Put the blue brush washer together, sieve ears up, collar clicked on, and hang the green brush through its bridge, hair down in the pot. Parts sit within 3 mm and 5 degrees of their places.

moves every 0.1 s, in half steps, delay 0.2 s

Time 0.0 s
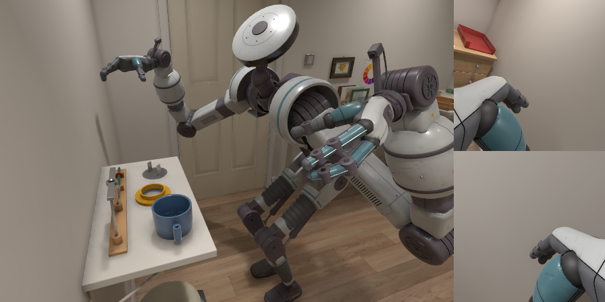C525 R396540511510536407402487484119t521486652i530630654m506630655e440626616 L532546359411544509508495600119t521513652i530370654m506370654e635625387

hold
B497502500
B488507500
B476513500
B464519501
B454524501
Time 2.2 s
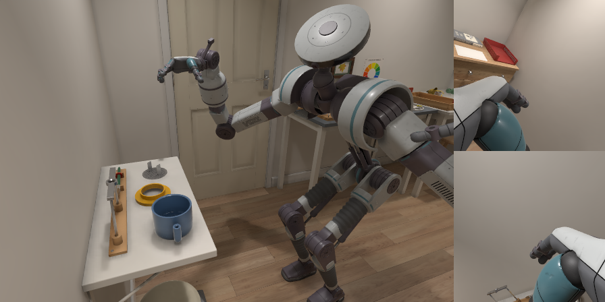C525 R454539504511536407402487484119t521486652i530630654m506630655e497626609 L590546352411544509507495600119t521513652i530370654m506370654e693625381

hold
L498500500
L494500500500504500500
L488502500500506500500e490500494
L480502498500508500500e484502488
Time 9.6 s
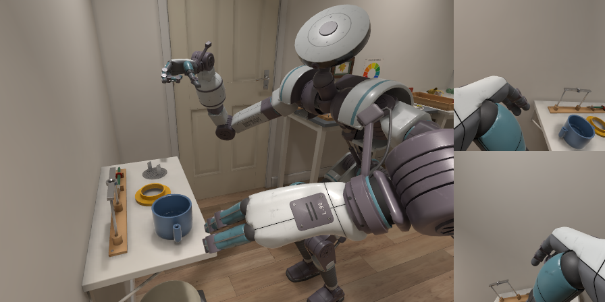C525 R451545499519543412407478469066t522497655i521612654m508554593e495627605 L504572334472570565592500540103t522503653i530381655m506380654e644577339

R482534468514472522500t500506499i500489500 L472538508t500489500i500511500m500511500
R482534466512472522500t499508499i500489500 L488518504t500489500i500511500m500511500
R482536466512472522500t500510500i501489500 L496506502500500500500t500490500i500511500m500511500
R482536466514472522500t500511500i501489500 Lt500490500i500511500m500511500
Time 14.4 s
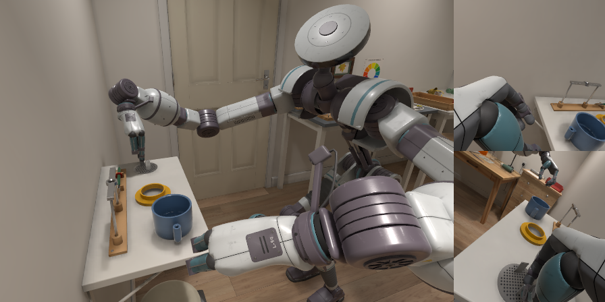C525 R416605470505600492535491407000t521548652i525567654m508554590e472606563 L495584336472571565592500540036t521470654i530414655m506414655e639582339

Rt502513496m500500496
R500498500m500500496
R500490498m500500496
R502478494
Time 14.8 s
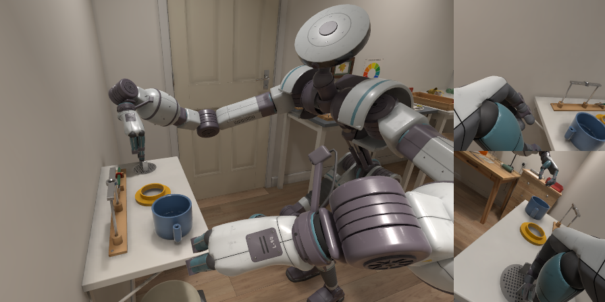C525 R416605470505600492535491407000t521549652i525567654m508554586e472606563 L495584336472571565592500540036t521470654i530414655m506414655e639582339

R512466480m500500496
R522460462500502500500
R534460436500506500500
R544464418500508500500m500502498
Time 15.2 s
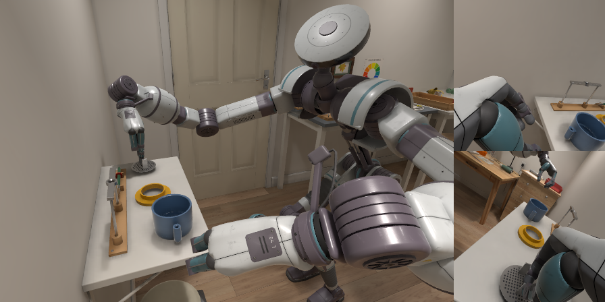C525 R417600467505600492535491407000t521549652i525567654m509554581e470604560 L495583336472571565592500540036t521470654i530414655m506414655e639582339

R550468406500508500500
R552470406500508500500
R552470406500508500500
R552470406498508500500
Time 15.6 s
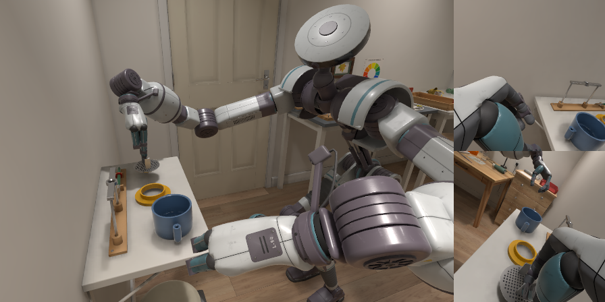C525 R427593450505600493530491405000t521549652i525567654m509556579e470602549 L495584336472571565592500540036t521470654i530414655m506414655e639582339

R552470406498508500500e502484444
R552470406498508500500e502482442
R550468406498510500500e504480438
R550474406498510500500e500470448
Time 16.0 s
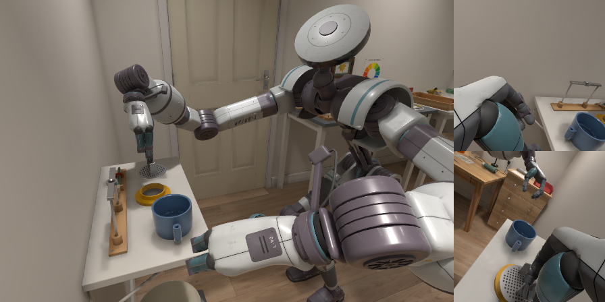C525 R438586430504600492524491403000t521549652i525567654m509556579e470598536 L495584336472571565592500540036t521470654i530414655m506414655e639582339

R550480410498508500500e498462460
R548488414498508502500e504474456
R546498418498508502500e510486450
R544504420498508500500
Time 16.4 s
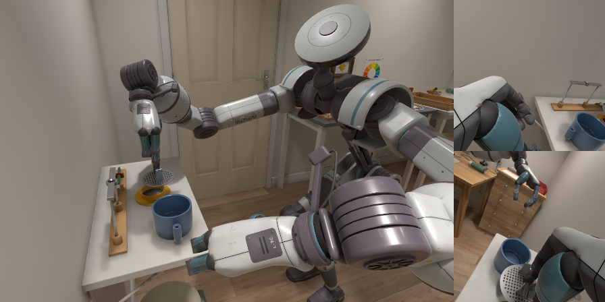C525 R448582410504600492518491402000t521549652i525567654m509556579e471592525 L495584336472571565592500540036t521470654i530414655m506414655e639582339

R540506426498508500500
R534506436498508500500
R524506458500506500500
R514504476
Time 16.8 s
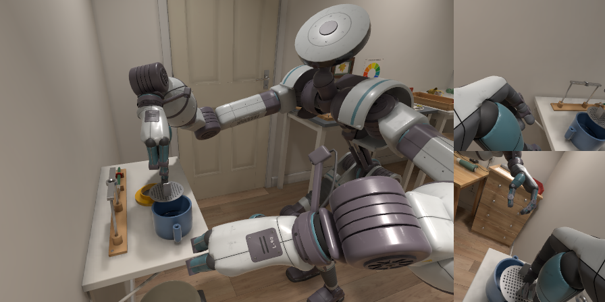C525 R457582394503600492512491401000t521549652i525567654m509556579e474590514 L495584336472571565592500540036t521470654i530414655m506414655e639581339

R504502490498502500500
R502500496
hold
hold
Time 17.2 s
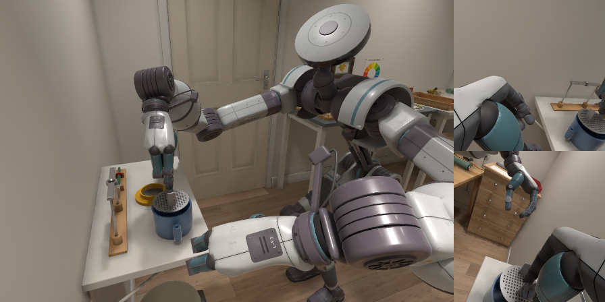C525 R460583389503600491510491401000t521549652i525567654m509556579e475590512 L495584336472571565592500540036t521470654i530414655m506414655e639581339

R500502502
R500504504502498502500t503513496
R500506504506498502500
R500508504508496502500
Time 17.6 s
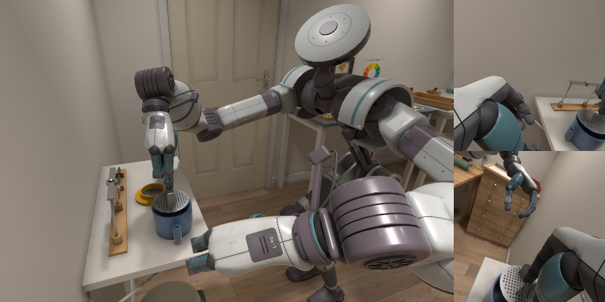C525 R460583389503600491510491401000t521549652i525567654m509556579e475591512 L495584336472571565592500540036t521470654i530414655m506414655e639581339

R500512504506496502500
R500514504504498500500
R500516504504498500500
R500520502
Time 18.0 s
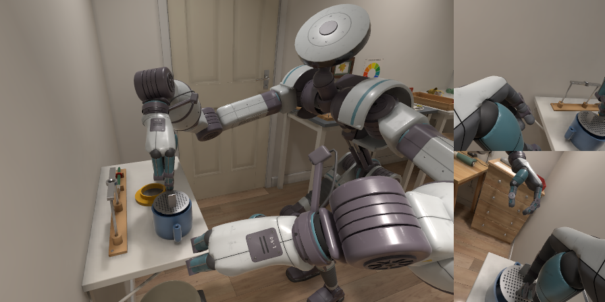C525 R460585390502600496512496401000t522549652i525567654m509556579e475590512 L495584336472571565592500540036t521470654i530414655m506414655e639581339

R500526500
R500530500
R500534500
R500536500
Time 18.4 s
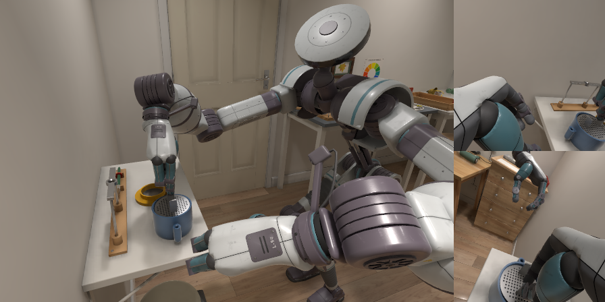C525 R460590390502600497513497401000t522549652i525567654m509556579e475593512 L495584336472571565592500540036t521470654i530414655m506414655e639581339

R500532500
R500524500
R500516500
R500510500
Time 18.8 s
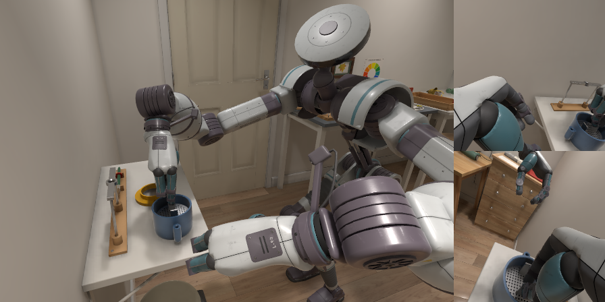C525 R460597390502600497513497401000t522549652i525567654m509556579e476597513 L495584336472571565592500540036t521470654i530414655m506414655e639581339

hold
hold
hold
Rt502506498i501493498
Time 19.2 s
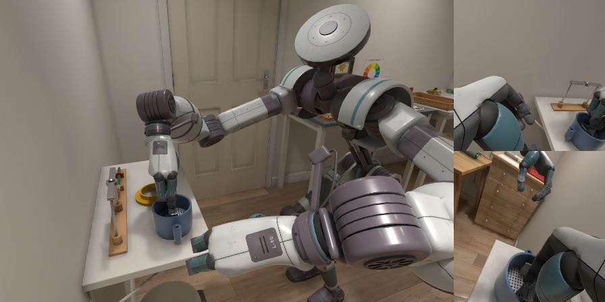C525 R460599390502600497513497401000t522549652i525567654m509556579e476598514 L495584336472571565592500540036t521470654i530414655m506414655e639581339

Rt499500500i500499500
Rt500499500i500501500
hold
Rt500499500i500501500
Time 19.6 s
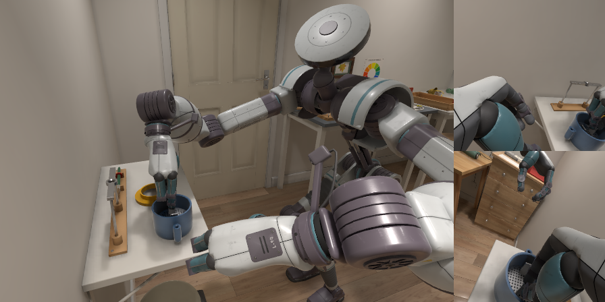C525 R460599390502600497513497401000t521548653i525568655m509556579e476598514 L495584336472571565592500540036t521470654i530414655m506414655e639581339

hold
Rt500495500i499505500m500500501
Rt500494500i499506500m500501504
Rt501493500m500500506
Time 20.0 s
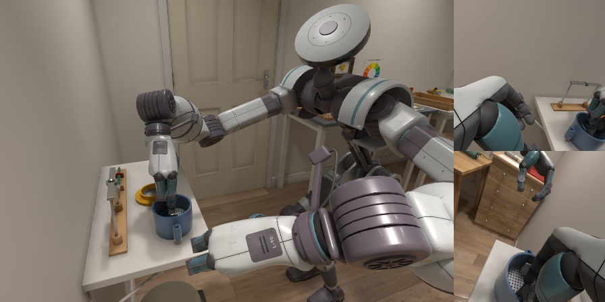C525 R460599390502600497513497401000t521546653i525570655m509556579e476598514 L495584336472571565592500540036t521470654i530414655m506414655e639581339

Rt501493500m500498509
R500500500t501493501m500499506
R500500500t501493501m500501504
R500496500t500493502m500500503
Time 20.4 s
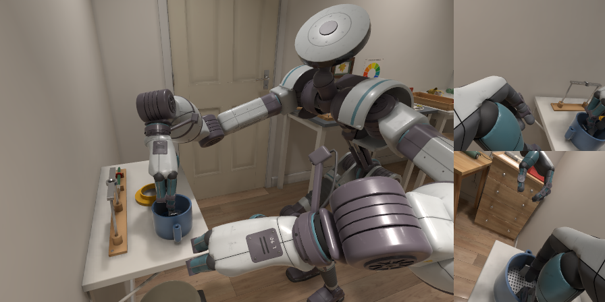C525 R460599390502600497513497401002t521543652i524575655m509555587e476597513 L495584335472571565592500540036t521470654i530414655m506414655e639581339

R500492500m500500503
R500482500
R500466500m500500502
R500450502498502500500t500499501
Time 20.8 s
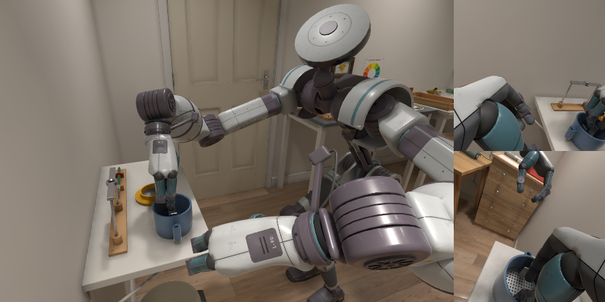C525 R460598390502600497513497401007t522538653i524575655m509555591e476596513 L495584336472571565592500540036t521470654i530414655m506414655e639581339

R498442506498506498500t500503500m500499502e490466500
R490452514498512494500t500500499i499505500
R482472524496520490500t500496499i499508500
R478494532492526488500t500491500i499511500
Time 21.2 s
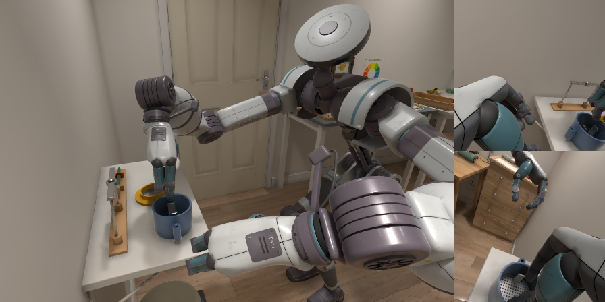C525 R460587391503600496510496401008t522537654i524576655m509555593e474591513 L495584336472571565592500540036t521470654i530414655m506414655e639581339

R476508538492530486500t500489500i499511500
R474514542492532484500t500489500i499512500
R474514542492534482500t500488500i499511500
R474516542492534484500t500488500i499511500
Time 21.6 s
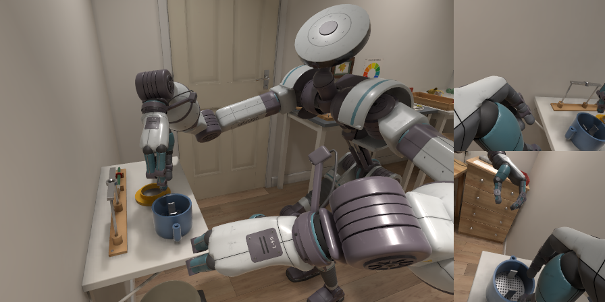C525 R456586397511599490490491401023t521528653i523588655m509554593e473597522 L495584336472571565592500540036t521470654i530414655m506414655e639581339

R474514540490532484500t500488500i499511500
R476516540490532484500t500489500i500511500
R474516542492534484500t500489500i500511500
R476516540492534484500t500492500i500508500
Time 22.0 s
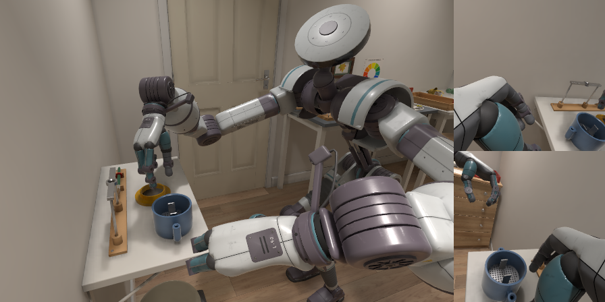C525 R450589406519596479465487407044t521514653i521602655m509554593e474606533 L495583336472571565592500540036t521470654i530414655m506414655e639581339

R476514540492532484500
R476516542492532484500
R476516542492532484500e508530546
R476516542492532484500
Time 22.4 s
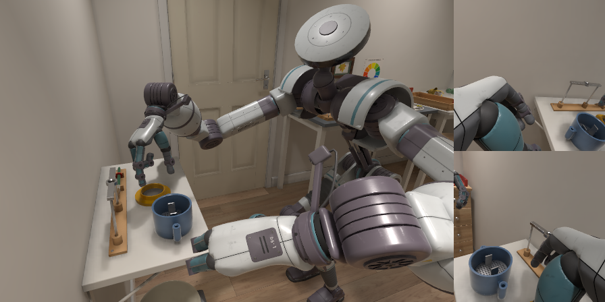C525 R445592414524592468442487420058t521504653i521612655m509554593e475614542 L495584336472571565592500540036t521470654i530414655m506414655e639581339

R476516542492534484500
R476514540492534484500
R478516540492532484500
R480516540492532486500
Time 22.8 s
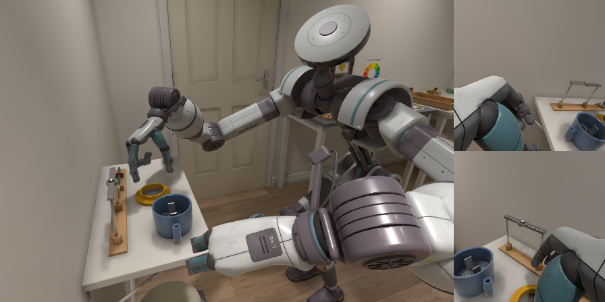C525 R440595423526586456422491437058t521504653i521612655m509554593e478621551 L495583336472571565592500540036t521470654i530414655m506414655e639582339

R478514540492532486500
R482512532494526488500
R488508522496518490500
R494506512498510494500
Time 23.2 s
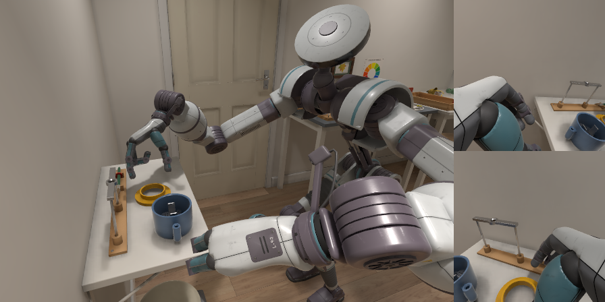C525 R435598431523580445409497458058t521504653i521612655m509554593e482627557 L495583336472571565592500540036t521470654i530414655m506414655e639582339

hold
hold
hold
R502508492
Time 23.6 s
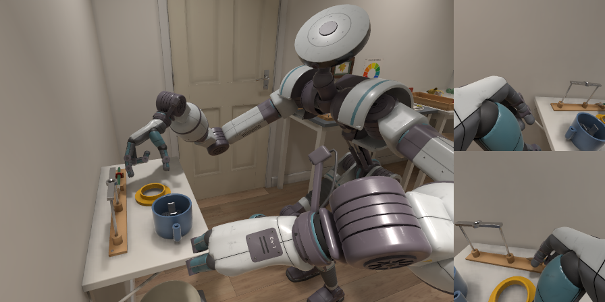C525 R434598433523578442407500463058t521504653i521612655m509554593e482628558 L495584336472571565592500540036t521470654i530414655m506414655e639582339

R506516482
R512530470502500500500
R516538462
R516540464
R512534472t500501500
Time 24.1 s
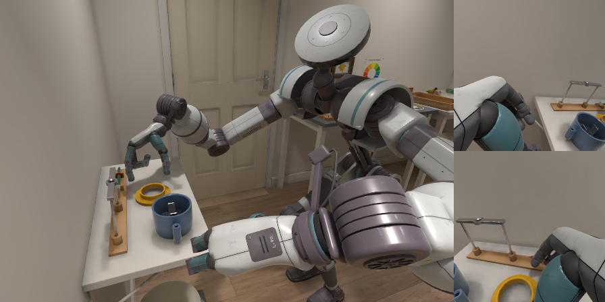C525 R436603428523579443407500463058t521504653i521612655m509554593e484630554 L495583336472571565592500540036t521470654i530414655m506414655e639582339

R508524484t500504500i500496500
R504516492t500505500
R502508498
Rt500504500i500496500
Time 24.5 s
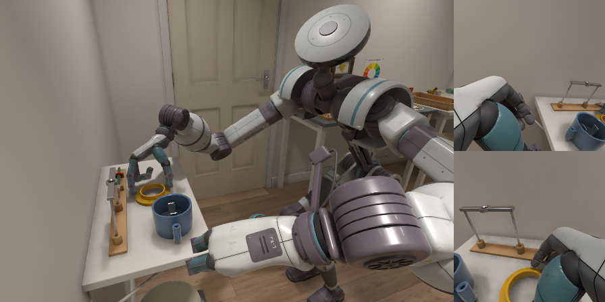C525 R438609423523579443407500463055t521506653i521610655m509554593e486633553 L495584336472571565592500540036t521470654i530414655m506414655e639582339

R500500500t500504500
Ri500496500
Rt500511500i501489500m500500498
R500498500t501525498i502475498m500499496
R500496500t502537495i504464495
Rm500500496
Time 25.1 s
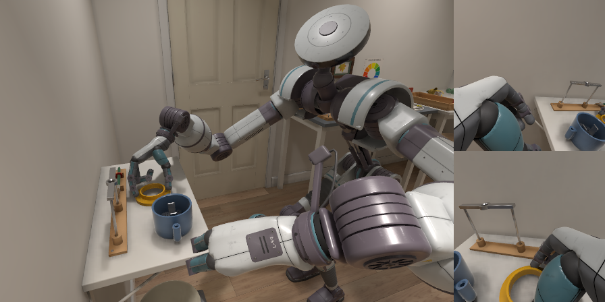C525 R438610423523579443407500463051t521509653i521607655m509554592e486634553 L495584336472571565592500540036t521470654i530414655m506414655e639582339

R500498500m500500496
R500498500m500500496
Rm500500496
Rm500500496
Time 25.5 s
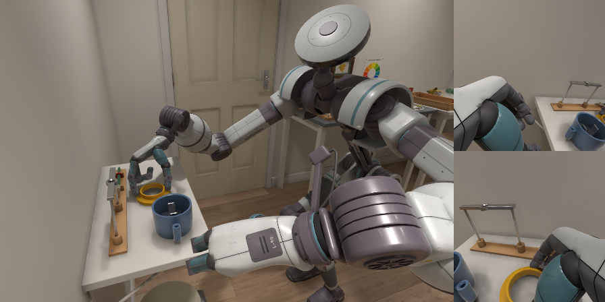C525 R438610423523579443407500463047t521512654i522605655m509554587e486633552 L495584336472571565592500540036t521470654i530414655m506414655e639582339

hold
Rm500500496
hold
hold
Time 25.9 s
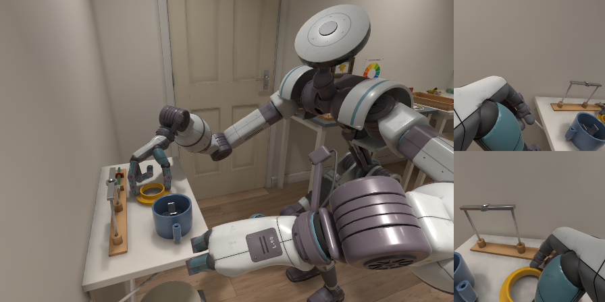C525 R438609423523579443407500463047t521512654i522605655m509554582e486633552 L495584336472571565592500540036t521470654i530414655m506414655e639582339

R500490500m500502498
R500478498
R506458492e484474488
R512444482
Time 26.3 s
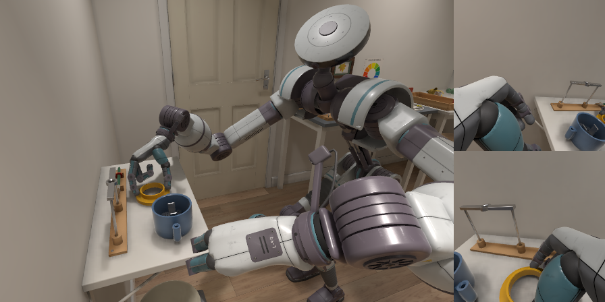C525 R438608423523579443407500463048t521512654i522605655m509555579e485632552 L495584336472571565592500540036t521470654i530414655m506414655e639582339

R520428468
R528428458
R534434448
R536448444
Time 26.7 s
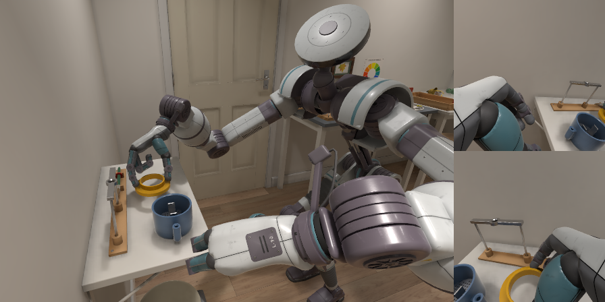C525 R441596418523579443407500463048t521512654i522605655m509556578e481625544 L495583336472571565592500540036t521470654i530414655m506414655e639582339

R540470440e490468454
R544490434e484462472
R544502434500500502500e484462476
R544506434e486462478
